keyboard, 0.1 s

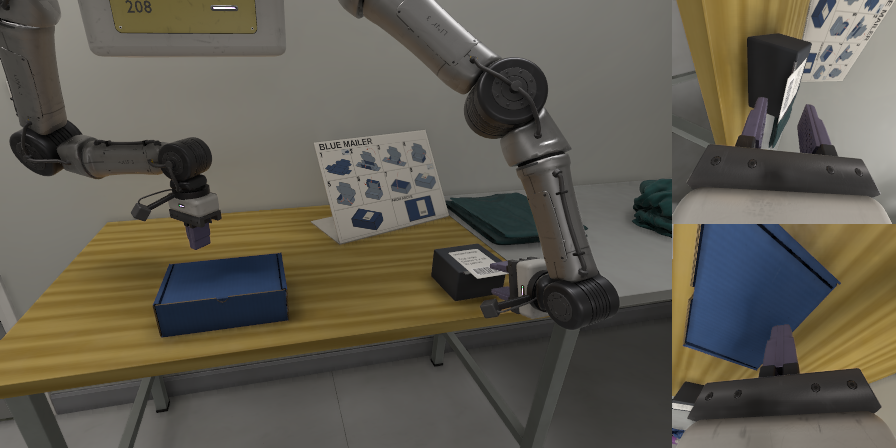R -286 341 701, 0 100 0, -84 0 55, 0. L 324 392 629, -24 34 91, -9 -94 33, 40. Base. Camera 480, 0 40 92, 100 1 0

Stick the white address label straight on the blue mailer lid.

R> z4 L> a2 f1 w9 x6
